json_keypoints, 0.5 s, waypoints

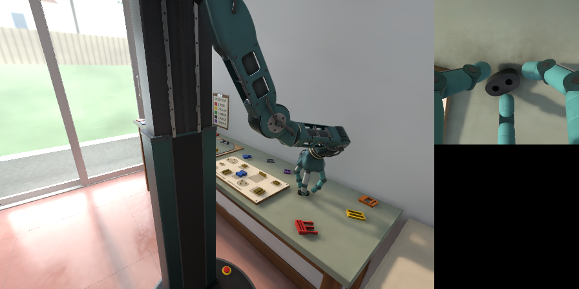R 147 397 23, 0 0 -100, 98 -19 0, 39, tips 0 -28 152, 24 14 152, -24 14 153. Base. Camera 477 -273 463, -76 54 -36, 58 81 0
{"arm": {"points": [146.4, 396.8, 142.7, 117.7, 402.3, 22.6, 175.8, 391.1, 22.9], "thumb": [0.0, -28.0, 152.3], "index": [24.1, 13.9, 152.5], "middle": [-24.1, 13.9, 152.6]}, "base": [0.0, 0.0, 0.000]}

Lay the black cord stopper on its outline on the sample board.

{"arm": {"points": [146.5, 396.8, 137.2, 119.8, 402.5, 17.1, 174.1, 392.1, 17.3], "thumb": [0.0, -25.0, 152.3], "index": [22.1, 12.9, 152.5], "middle": [-21.2, 12.0, 152.6]}, "base": [0.1, 0.0, 0.000]}
